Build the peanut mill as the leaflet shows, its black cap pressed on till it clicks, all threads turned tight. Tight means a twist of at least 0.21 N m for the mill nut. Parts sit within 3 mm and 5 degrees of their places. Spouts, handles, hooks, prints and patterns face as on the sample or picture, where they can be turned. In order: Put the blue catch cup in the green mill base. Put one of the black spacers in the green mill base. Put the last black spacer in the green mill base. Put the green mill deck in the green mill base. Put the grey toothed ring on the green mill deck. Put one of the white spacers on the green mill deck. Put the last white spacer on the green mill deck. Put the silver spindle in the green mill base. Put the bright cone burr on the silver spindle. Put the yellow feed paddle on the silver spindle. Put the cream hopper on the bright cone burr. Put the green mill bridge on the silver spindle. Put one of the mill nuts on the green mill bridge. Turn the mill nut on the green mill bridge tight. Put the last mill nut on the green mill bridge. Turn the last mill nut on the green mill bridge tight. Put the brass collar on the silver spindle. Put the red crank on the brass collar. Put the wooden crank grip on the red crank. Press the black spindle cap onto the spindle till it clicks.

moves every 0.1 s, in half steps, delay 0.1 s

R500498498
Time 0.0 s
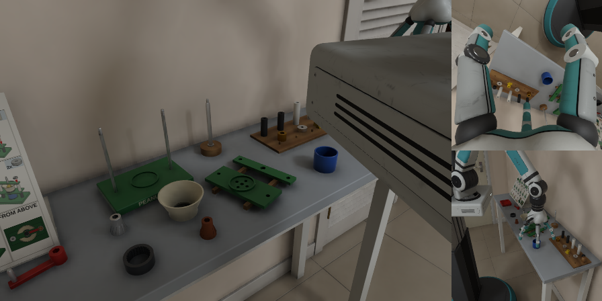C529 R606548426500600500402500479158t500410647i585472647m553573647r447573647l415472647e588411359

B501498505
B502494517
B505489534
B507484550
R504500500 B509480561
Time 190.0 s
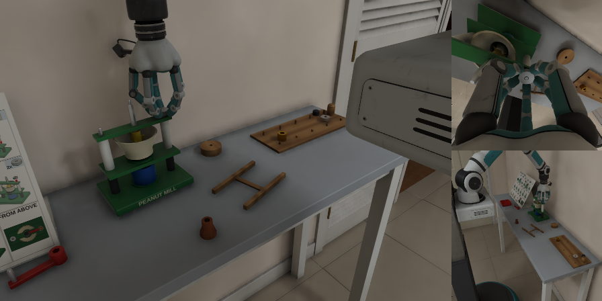C529 R461563414500600500597500524028t500478646i520494646m512517646r487517647l480493646e527436369

R502498500500400500500t500498499i502499499m502502499r498502500l497499500
R504498500500394500500
R504498500500392500500t500499500i502499500
R504498500498392500500t500499500m501501500r499502500
R502498500498394500500t500499501i502499501m501501501
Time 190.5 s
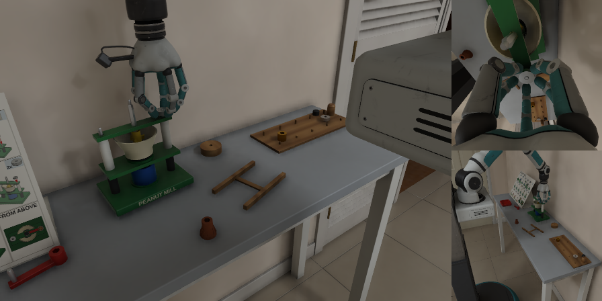C529 R461564414500600499536500593032t500476646i522493645m514519646r485520647l477492646e527437370

R502498500500394500500m501501501l499500501
R504498500500394502500t500499501i502499501m501501501
R504498500500394500500
R504498500500392500500t500499500m501501500
R502498498500392500500
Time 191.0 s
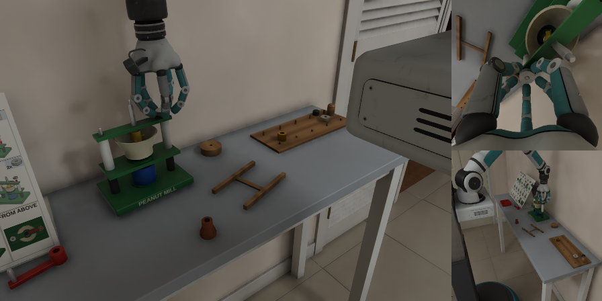C529 R461564415501600500443501582035t500474647i524492646m515521647r484521647l476492647e527437370

R502498498500394500500
R502496500500394500500
R504496500500394500500
R504498500500392500500
R504498500500392500500
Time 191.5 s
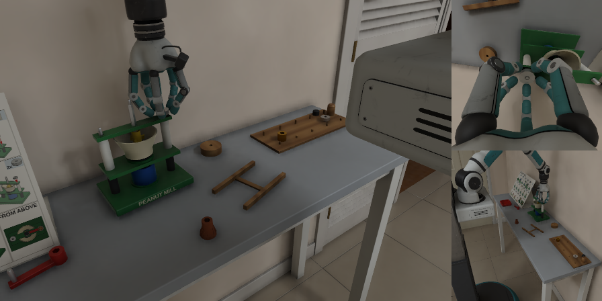C529 R461564414501600500400501498036t500474646i524492646m515521646r484521647l476492647e527437369

R502498500500394500500
R502498500500394500500
R502498500500394500500
R504498500500392500500
R504498498500392500500
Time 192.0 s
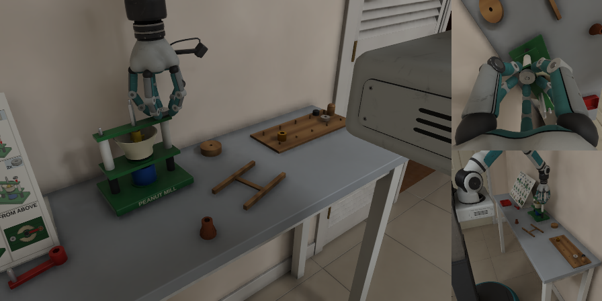C529 R461564415501600500446501416036t500474646i524492646m515521646r484521647l476492647e527437369

R504498498500394500500
R502496500500394500500
R502496500500394500500
R504498500500394500500
R504498500500396502500
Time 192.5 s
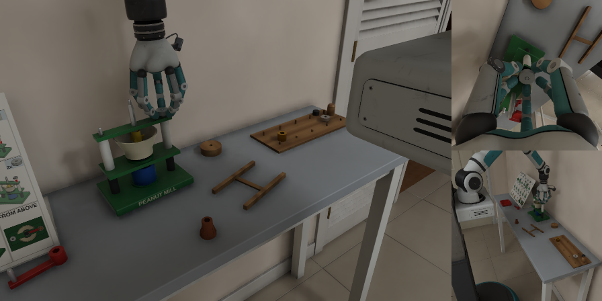C529 R461564414500600501540500408036t500474646i524492646m515521646r484521647l476492647e527436369

R504498500500428502500
R504498500500470500500
R502498500500494500500
hold
Rt500501500i499500500m500499500r501499500l501501500
R504496498500504500500t500504500i496501500m498497500r503497500l504502500
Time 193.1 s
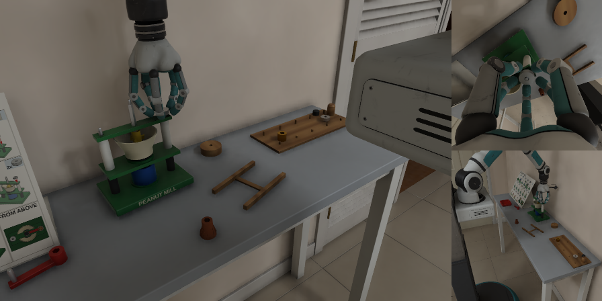C529 R461564415500600501567501426036t500474646i524492646m515521646r484521647l476492647e527436369

R504496498500508500500t500508500i493502500m496494500r505494500l508503500
R504498498500514500500t500510500i490503500m494492500r506492500l510503500
R502500500500520500500t500505500i495502500m497496500r503496500l506502500
R504502500500546500500t500502499i497501498m499498499r502497498l504501498
R504504500500578500500t500507496i489504493m493491494r507490493l512503493
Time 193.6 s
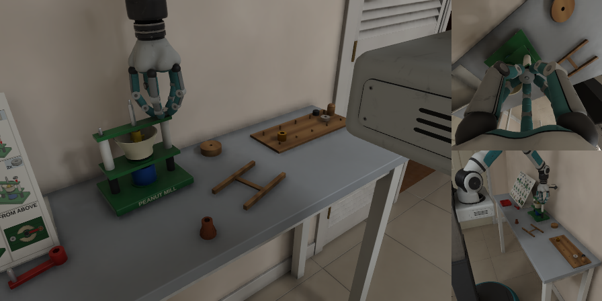C529 R461563414500600501556501417025t500480648i520493648m512517648r488517648l480495649e527436369

R504504500500598500500t500513492i481506488m488485489r512483488l520505488
R504502500500604500500t500516491i478508486m486482487r514481486l523505486
R504502498500608500500i478508487
R504500498500608500500t500514492r513482487
R504500498500608500500m486483487
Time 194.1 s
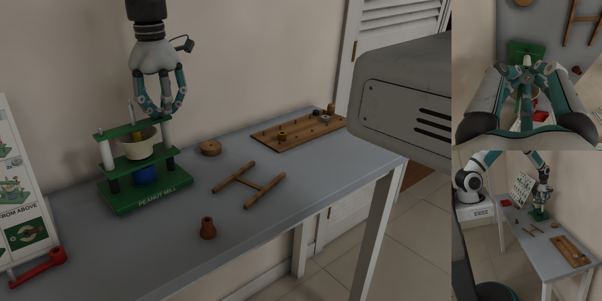C529 R461564414500600501470501405023t500481646i519493646m512515646r489516646l482495647e526437369

R504500500500608500500l523504487
R504500500500606500500
R504500500500606500500
R504500500500606500500
R504500500500608500500
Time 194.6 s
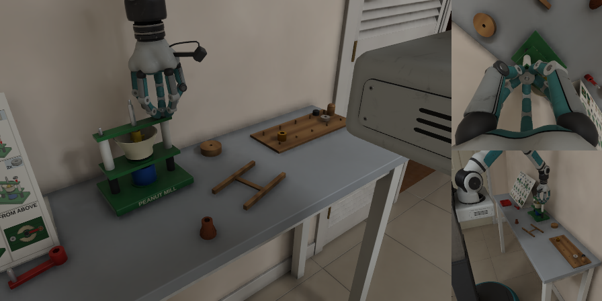C529 R461564414501600500404501472023t500481646i519493646m512515646r488516646l482495647e526437369

R502500500500608500500
R502500500500608502500i480509488m486484488l523503487
R504500500500606502500
R504500500500606500500
R502500500500608500500
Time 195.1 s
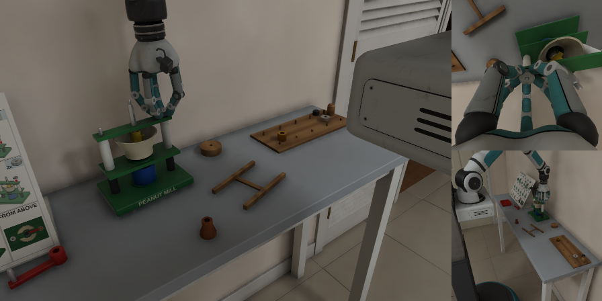C529 R461564414501600500423501564023t500481646i519494646m511516646r488516646l482495647e526437370

R502500500500608500500
R504500500500606502500
R504500500500606502500r515483488
R504500500500606500500
R504500500500594500500
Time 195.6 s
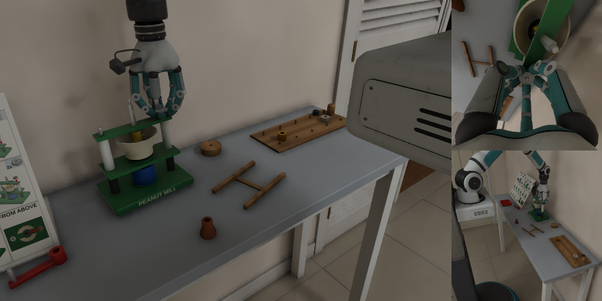C529 R461564414500600499510501599023t500481646i519494646m511516646r488516647l482495647e527437370

R504500500500578500500
R504500500500568500500
R504500500500566500500
R504500500500568500500
R504500500500566500500
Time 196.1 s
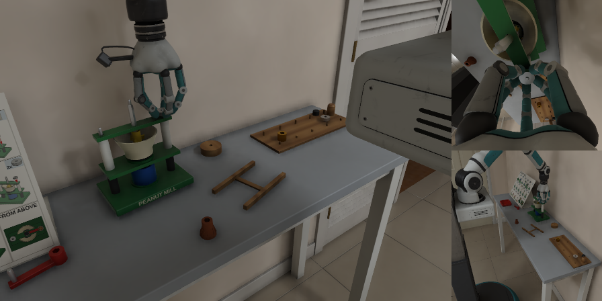C529 R461564414500600499572501569022t500481646i519494646m512515646r488516647l482495647e527437370

R504500500500550500500r514483487l523502486
R504500500502534500500
R504500500502524500500
R504500500500522500500
R504500500500522500500
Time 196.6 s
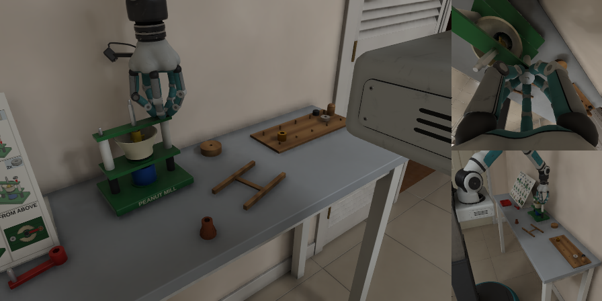C529 R461564414500600500592500538022t500481646i519494647m512515646r489516647l482495647e527437370

R504500500500522500500
R504500500500522500500
R504500500500522500500
R504500500500522500500
R504500500500522500500
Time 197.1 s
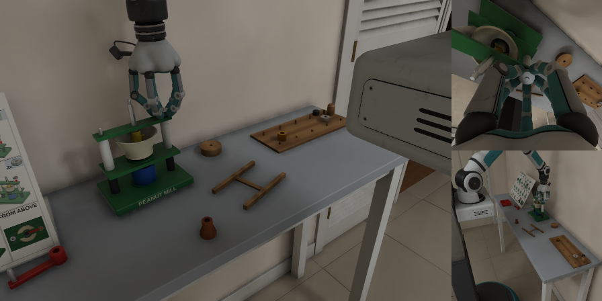C529 R461564414500600500598500518022t500481646i519494647m512515646r489516647l482495647e527437369

R504500500500522500500l523501487
R504500500500522500500
R504500500500514500500
hold
hold
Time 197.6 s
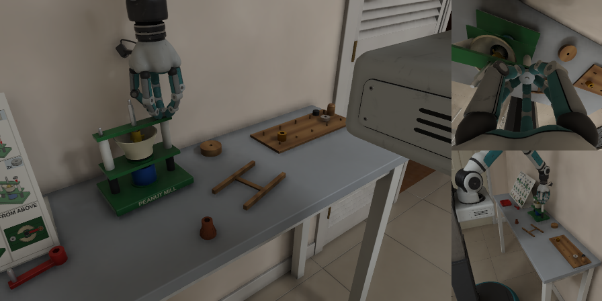C529 R461564414500600500600500502022t500481646i519494647m512515646r489516647l482495647e527437369

R504498500500498500500t500508496i488505494m491491494r508491494l513501494
R504498500500494500500t500501500i499501500m499499500r501499500l501500500
R504498500500486500500t500499500i501500500m500501500r500501500l499500500
R504498500500476500500
R504498500500446500500t500500499i500500499m500500499r500500499l500500499
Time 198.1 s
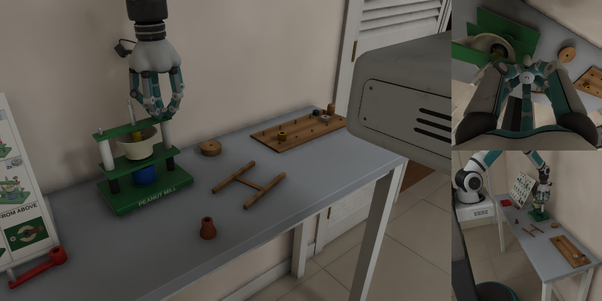C529 R461564414500600500599500512026t500479647i521493647m512517647r487517647l480494647e527436369

R502498500500416500500t500500499i501500499m501500499r500501499l500500499
R502496500500398500500t500496499i504499499m503503499r498503499l496499499
R504496500500394500500t500495499i504499500m504505500r497505500l494498499
R504496500500392502500t500496500r498503500
R502498500498392500500m501502500l498499500
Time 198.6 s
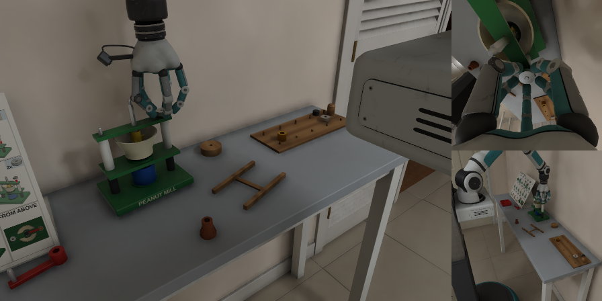C529 R461564414500600500554500584036t500474646i524492646m516521646r485521647l475492646e527436369

R502498500500392500500
R502498500500392500500m499500500
R504498498500392500500
R502498498500392500500
R502498500500392500500
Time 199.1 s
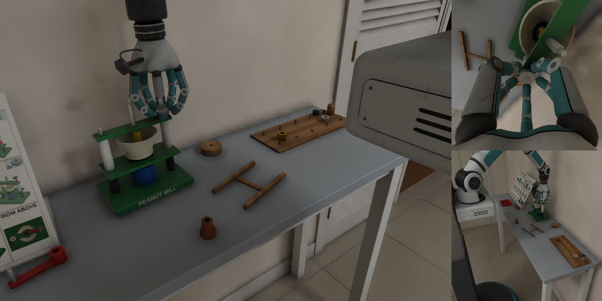C529 R461564414500600500459501591037t500473646i525492646m515522646r485521646l475492646e526437369

R502498500500392500500
R504498500500416500500
R504498500500458500500
hold
hold
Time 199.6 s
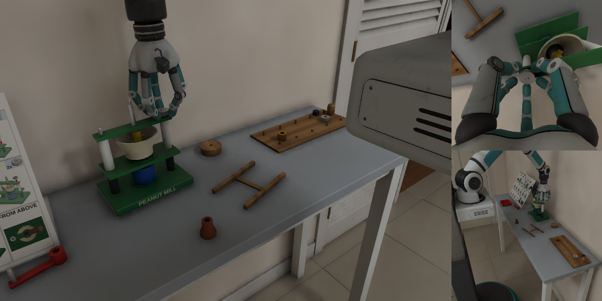C529 R461564414501600500415501553037t500473646i525492646m515522646r485521646l475492646e526437369

R504498500500506500500t500501500i499500500m500499500r501499500l501500500
R504498500500510500500t500505500i496501500m498496500r503496500l504501500
R504498500500516500500t500508500i492502500m496494500r505493500l507502500
R502498498500524500500t500510500i490503500m494492500r506492500l510503500
R502500498500552500500t500505500i498501500m497496500r501498500l507502500
